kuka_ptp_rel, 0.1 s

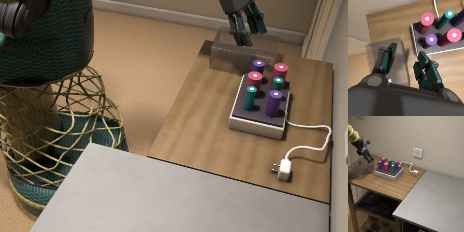R joints 161 -11 10 118 -13 -16 -118, 722 -89 155, 46 -6 -89, -52 -82 -22, 54. Torso joints 476. Camera 685 -1052 700, -13 72 -68, 98 20 2

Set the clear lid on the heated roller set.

PTP_REL {A1 -1.15, A2 0.69, A3 1.06, A4 -2.18, A5 1.53, A6 -4.51, A7 1.18}
